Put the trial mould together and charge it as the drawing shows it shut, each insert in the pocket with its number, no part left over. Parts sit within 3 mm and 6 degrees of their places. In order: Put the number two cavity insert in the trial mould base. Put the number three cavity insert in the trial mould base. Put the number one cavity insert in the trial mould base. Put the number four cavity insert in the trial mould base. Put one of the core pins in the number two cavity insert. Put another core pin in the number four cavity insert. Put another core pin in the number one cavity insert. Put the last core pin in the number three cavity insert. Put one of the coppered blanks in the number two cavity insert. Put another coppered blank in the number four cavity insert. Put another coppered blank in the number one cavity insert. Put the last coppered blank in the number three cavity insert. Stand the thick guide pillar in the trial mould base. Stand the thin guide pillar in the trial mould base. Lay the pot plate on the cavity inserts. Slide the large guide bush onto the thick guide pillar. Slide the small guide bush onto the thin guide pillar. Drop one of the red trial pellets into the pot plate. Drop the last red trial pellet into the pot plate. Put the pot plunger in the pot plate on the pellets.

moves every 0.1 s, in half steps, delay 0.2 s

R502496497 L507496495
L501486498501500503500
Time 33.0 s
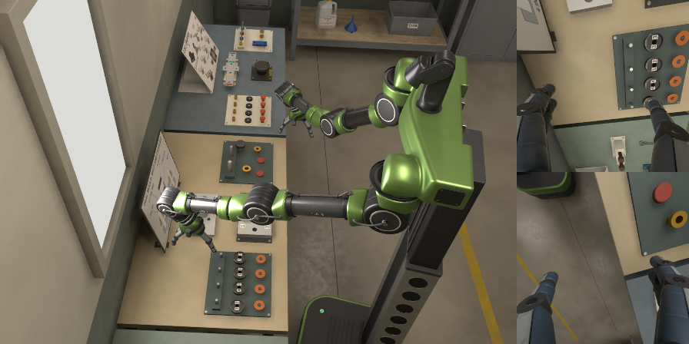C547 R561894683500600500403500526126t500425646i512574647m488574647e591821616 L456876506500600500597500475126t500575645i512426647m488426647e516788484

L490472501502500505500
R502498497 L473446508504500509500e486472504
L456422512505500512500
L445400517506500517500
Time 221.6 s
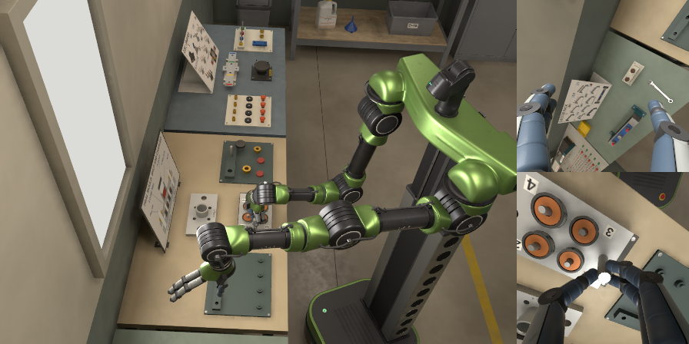C547 R512906559502600497555497416009t500486645i512512646m488512646e603864570 L471803416453587486581549532126t500575645i512426647m488426647e566758443

hold
R503500499
hold
hold
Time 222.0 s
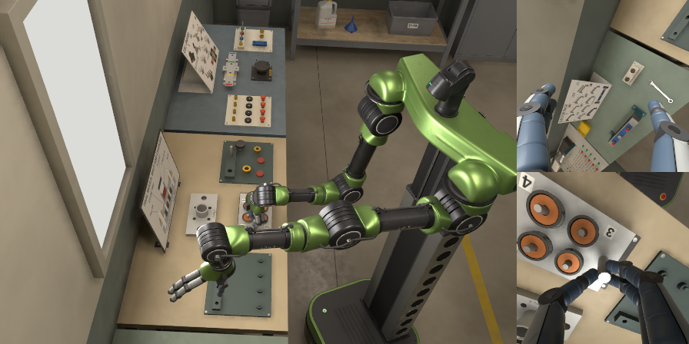C547 R512908559502600497555497416009t500486645i512512646m488512646e604864570 L471803416453587486581549532126t500575645i512426647m488426647e566758443

hold
Rt500508497i500493497m500493497
Rt500501500i500499500m500499500
Rt500498500i500501500m500501500
Rt500497500i500503500m500503500
Rt500497500i500504500m500504500
Rt500496500i500506500m500506500
hold
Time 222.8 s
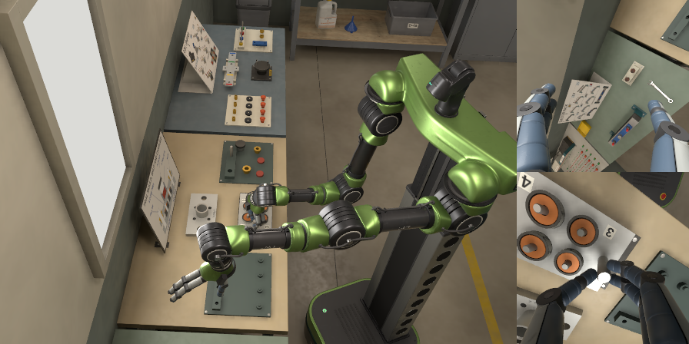C547 R513908559502600497555497416015t500483645i512514646m488515647e604864570 L471803416453587486581549532126t500575645i512426647m488426647e566758443

hold
hold
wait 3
R503478502
R503458504
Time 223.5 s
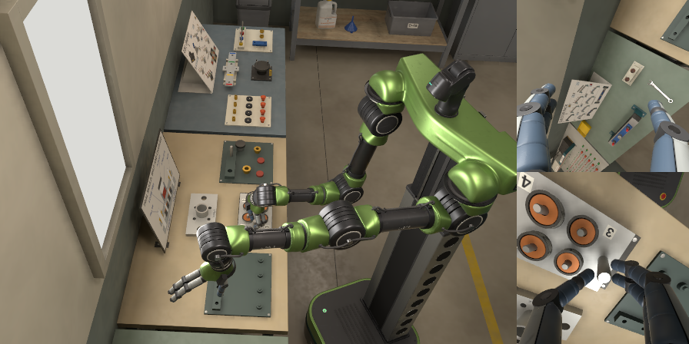C547 R513908559502600497555497416023t500479645i512520647m488520647e604864570 L471803416453587486581549532126t500575645i512426647m488426647e566758443

R497448517
R493452537
R485462572
R478468600
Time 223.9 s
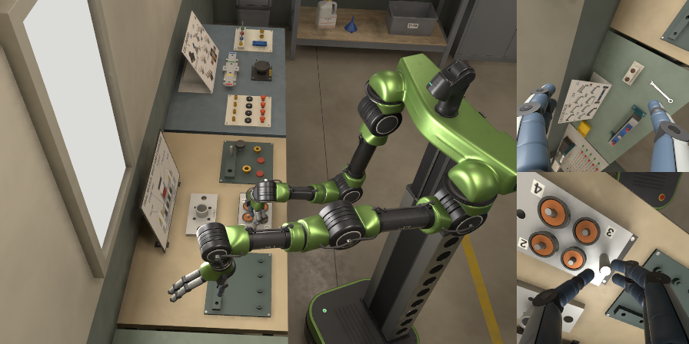C547 R512901561501600497555497416023t500479645i512520647m488520647e603864570 L471803416453587486581549532126t500575645i512426647m488426647e566758443

R472474622
R470478630502500501500
R471484633
R471486633
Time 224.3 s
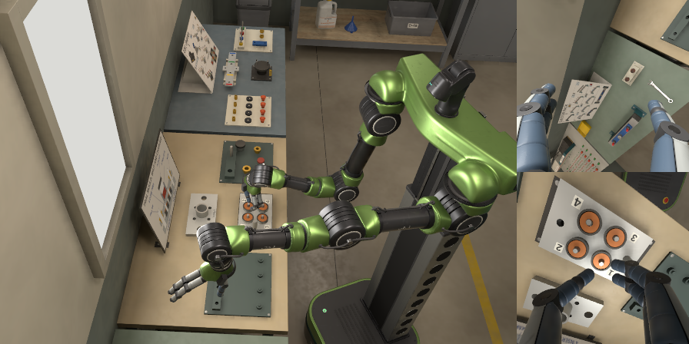C547 R507896580502600497555497416023t500479645i512520647m488520647e599864572 L471803416453587486581549532126t500575645i512426647m488426647e566758443

R471488633503500502500
R471490633
R471494633
R470494635
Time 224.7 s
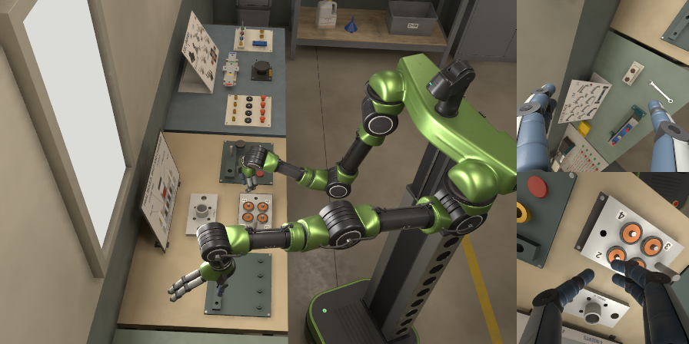C547 R502895600501600498555497416023t500479645i512520647m488520647e595863575 L471803417453587486581549532126t500575645i512426647m488426647e566758443

R470498635
R471498633503500502500
R471502633
R471502633
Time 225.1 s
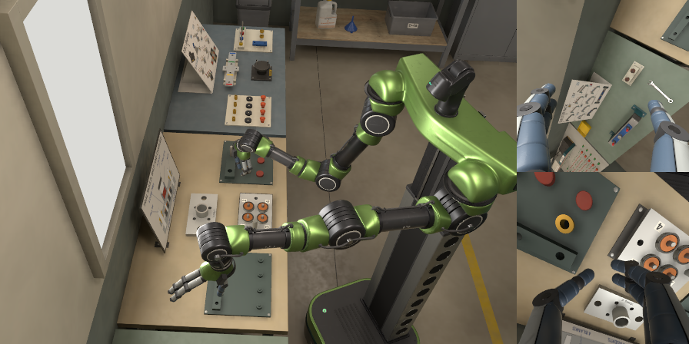C547 R497894623501600498555498416024t500479645i512520647m488520647e587860582 L471803417453587486581549532126t500575645i512426647m488426647e566758443

R471504633
R472506631503500504500
R472506627
R475508617
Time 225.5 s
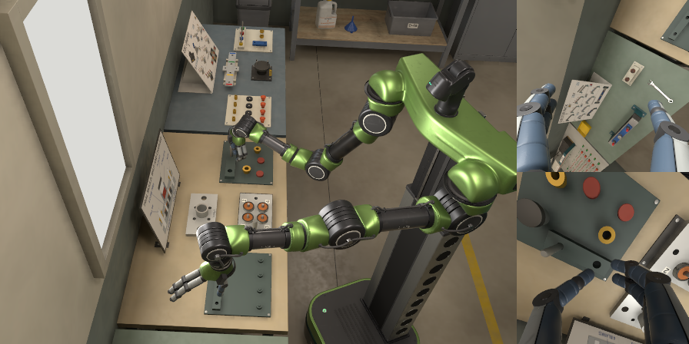C547 R490896648501600499555498416024t500479645i512520647m488520647e576853595 L471803417453587486581549532126t500575645i512426647m488426647e566758443

R480508592
R488510567
R493510537
R496510519
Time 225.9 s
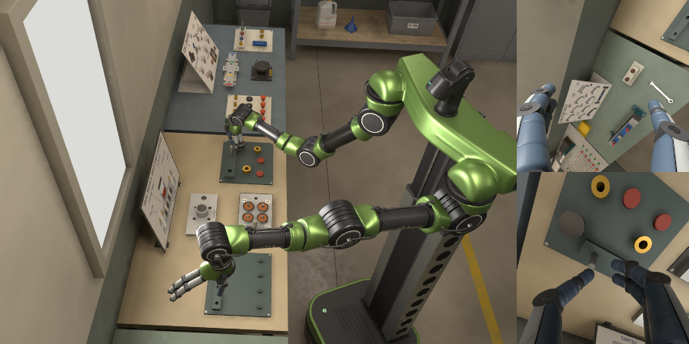C547 R487897665500600499555499416024t500479645i512520647m488520647e570848603 L471803417453587486581549532126t500575645i512426647m488426647e566758443

R499506506502500501500
hold
hold
hold
